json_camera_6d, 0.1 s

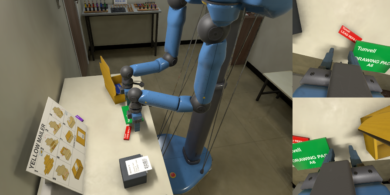R -116 24 1259, -2 75 66, -27 -64 72, 48. L -58 160 1102, -1 77 64, -27 -62 74, 48. Base. Camera 929, 2 -76 -65
{"right": {"position": [-0.116, 0.024, 1.259], "rotation": [-0.963, 0.161, -0.216, -0.269, -0.636, 0.724], "gripper": 0.048}, "left": {"position": [-0.058, 0.160, 1.102], "rotation": [-0.963, 0.162, -0.217, -0.271, -0.616, 0.740], "gripper": 0.048}, "base": [0.000, 0.000, 0.000]}

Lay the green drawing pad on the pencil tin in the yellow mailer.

{"right": {"position": [-0.115, -0.013, 1.290], "rotation": [-0.956, 0.179, -0.234, -0.294, -0.622, 0.726], "gripper": 0.050}, "left": {"position": [-0.055, 0.117, 1.138], "rotation": [-0.958, 0.176, -0.229, -0.288, -0.627, 0.723], "gripper": 0.050}, "base": [0.000, 0.000, 0.000]}
